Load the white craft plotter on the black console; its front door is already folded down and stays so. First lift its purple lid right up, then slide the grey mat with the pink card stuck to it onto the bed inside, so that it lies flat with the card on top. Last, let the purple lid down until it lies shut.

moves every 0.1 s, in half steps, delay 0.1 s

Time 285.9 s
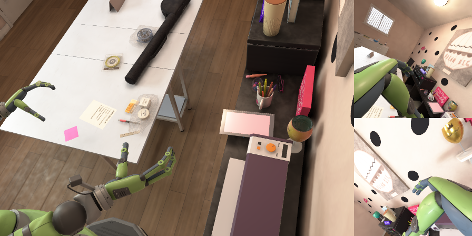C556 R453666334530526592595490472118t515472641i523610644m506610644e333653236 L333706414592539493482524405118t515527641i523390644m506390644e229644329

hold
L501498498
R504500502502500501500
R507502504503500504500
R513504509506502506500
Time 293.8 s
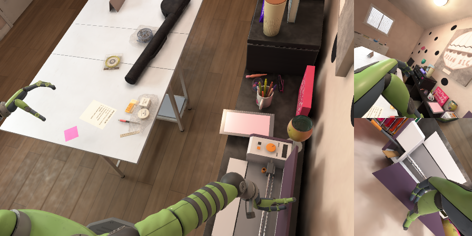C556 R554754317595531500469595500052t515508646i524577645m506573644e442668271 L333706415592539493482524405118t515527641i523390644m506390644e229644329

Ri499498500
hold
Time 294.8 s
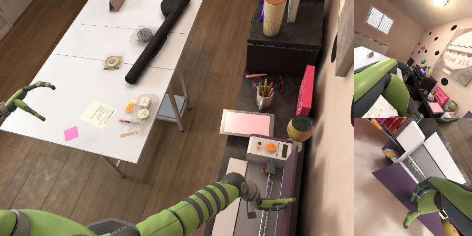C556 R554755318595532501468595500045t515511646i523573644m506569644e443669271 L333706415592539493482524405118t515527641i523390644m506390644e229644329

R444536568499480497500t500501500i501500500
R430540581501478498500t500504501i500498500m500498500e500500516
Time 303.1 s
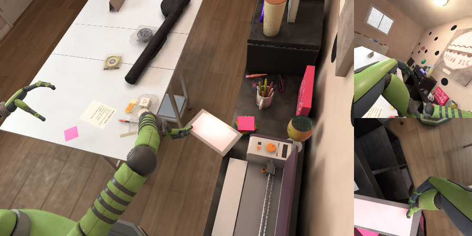C556 R465808428590534528471594482000t515533647i522546643m507545643e435710345 L333706414592539493482524405118t515527641i523390644m506390644e229644329

R509502444500544500500i499479488
R511502445500544500500
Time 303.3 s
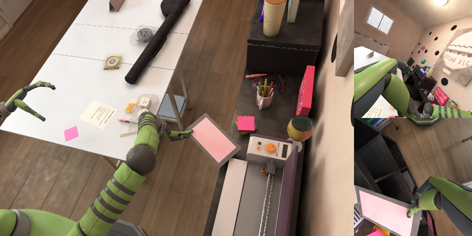C556 R466808422593533515469594486000t514534647i518547644m507545643e435710346 L333706415592539493482524405118t515527641i523390644m506390644e229644329

R515504442500546500500
R521504439500546500500t503531494i497482491
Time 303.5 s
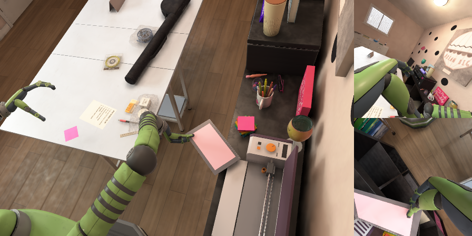C556 R467809417594533503467594490000t515533647i522546643m507545643e435710346 L333706414592539493482524405118t515527641i523390644m506390644e229644329

R533506434500546500500
R543508428498544499500i494486493m498486492
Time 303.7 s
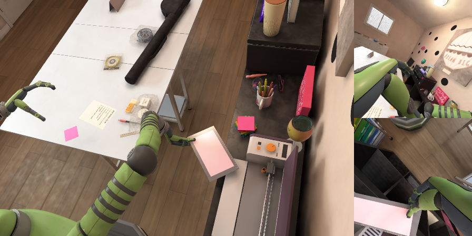C556 R468809411594534490466594495000t515533647i525545643m507546644e436711345 L333706415592539493482524405118t515527641i523390644m506390644e229644329

R555508423498544499500t504532494i493492496m498484490
R564510418500544500500t505532494i493491494
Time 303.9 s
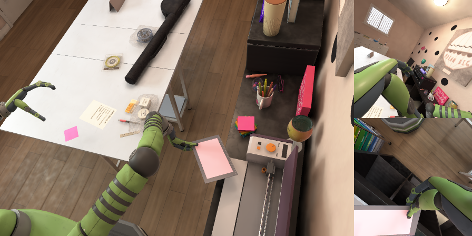C556 R472810404591534477465594500000t514533647i527543643m507547644e437712344 L333706414592539493482524405118t515527641i523390644m506390644e229644329

R570510415500546500500i495484491e538520466
R573510414500546500500t504530495i495482490m495484490
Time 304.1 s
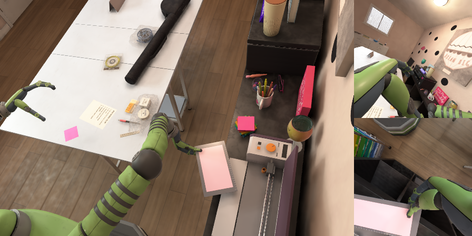C556 R477811397588533465466594504000t515534646i524547644m510546644e440713342 L333706415592539493482524405118t515527641i523390644m506390644e229644329

R570512419500542500500
R569514426500538500500
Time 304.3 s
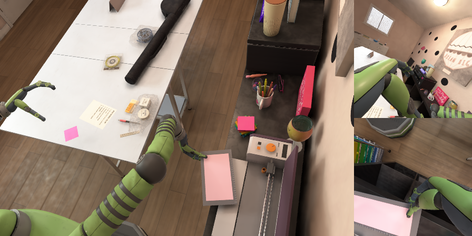C556 R483812389582534453466594509000t516534646i524547644m509546643e444715339 L333706414592539493482524405118t515527641i523390644m506390644e229644329

R566516435500532500500
R562520447500528500500
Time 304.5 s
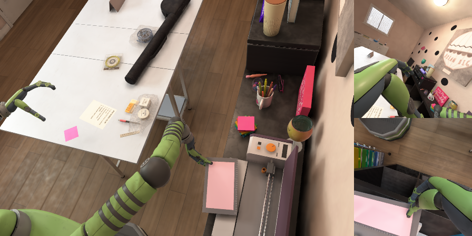C556 R489813381576534444468594513000t516534646i524547644m508546643e446716336 L333706414592539493482524405118t515527641i523390644m506390644e229644329

R555522461502520501500
R544522473502514501500
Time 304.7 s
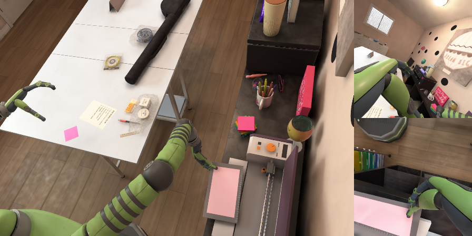C556 R493815377571534439468594515000t516534646i524547644m508546643e449719334 L333706414592539493482524405118t515527641i523390644m506390644e229644329

R529520484
R519516490500504500500
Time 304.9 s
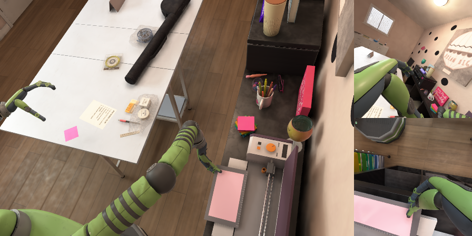C556 R498817374567535435469593518000t516534646i524547644m508546643e450721333 L333706414592539493482524405118t515527641i523390644m506390644e229644329

R509512496
R504508497
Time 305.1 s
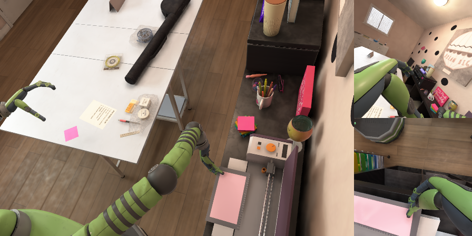C556 R500819372566535433469593519000t516534646i524547644m508546643e450723333 L333706414592539493482524405118t515527641i523390644m506390644e229644329

R498504499
hold
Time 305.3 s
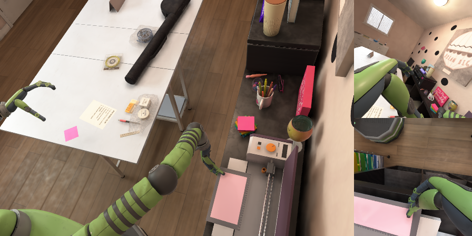C556 R501820372565535433469593519000t515534646i524547644m508546643e450725333 L333706414592539493482524405118t515527641i523390644m506390644e229644329

hold
Rt504523497i496486493m497488493
R496496500t501508500i499495498m499496498
